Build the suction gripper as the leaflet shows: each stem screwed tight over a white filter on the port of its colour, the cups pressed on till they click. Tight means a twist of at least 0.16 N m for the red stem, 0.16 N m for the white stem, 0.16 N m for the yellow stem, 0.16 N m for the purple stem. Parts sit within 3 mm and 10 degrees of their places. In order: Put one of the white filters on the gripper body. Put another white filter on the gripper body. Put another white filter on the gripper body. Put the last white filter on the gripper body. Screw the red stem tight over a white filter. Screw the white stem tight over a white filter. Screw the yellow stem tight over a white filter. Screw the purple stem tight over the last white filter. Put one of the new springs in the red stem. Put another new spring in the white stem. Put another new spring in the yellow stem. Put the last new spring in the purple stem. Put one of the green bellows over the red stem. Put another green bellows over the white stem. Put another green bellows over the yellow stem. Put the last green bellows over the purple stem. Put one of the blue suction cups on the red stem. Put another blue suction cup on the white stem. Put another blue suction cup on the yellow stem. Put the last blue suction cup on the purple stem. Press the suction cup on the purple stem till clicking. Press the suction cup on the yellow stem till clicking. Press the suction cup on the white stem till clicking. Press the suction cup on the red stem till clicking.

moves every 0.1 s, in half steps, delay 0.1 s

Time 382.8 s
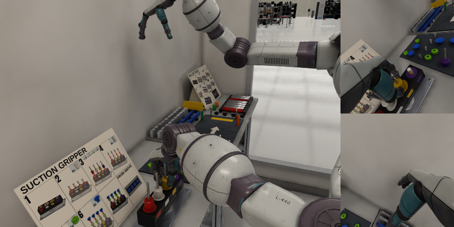C521 R485521557500600501409500541119t521486652i530630654m506630655e586546576 L493638448499600499561500421015t522459652i533415655m508432650e571588332

L507496512503502499500
L507496512503498499500t500484495i499514497
L507496512503488499500t500496499i500503500m500499500
L509496513501484498500t500499500i499500500m500500499
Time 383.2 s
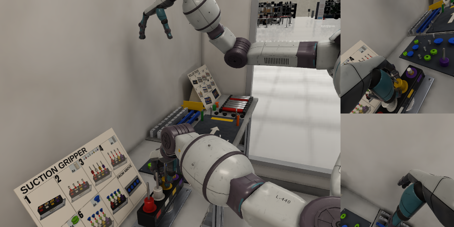C521 R486521557500600501409500541119t521486652i530630654m506630655e586546576 L493638448499600500562500421014t520459652i533415655m508433651e571588331

L510498512500490500500t501499500i500499500m500499500
L508498511t501499499
Lt501499499i500499500m500498500
Lt501502499i500496499m500495500
